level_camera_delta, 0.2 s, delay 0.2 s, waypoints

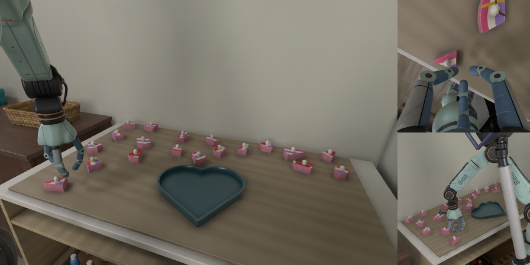R -382 371 566, 2 100 0, 97 -2 -22, 25, tips 0 -20 147, 18 10 147, -18 10 147. Base. Camera 452, 1 40 92, 100 -2 0

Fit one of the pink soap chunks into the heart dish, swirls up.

R456510499500492501500t500500500i500500500m500500500 B500500500
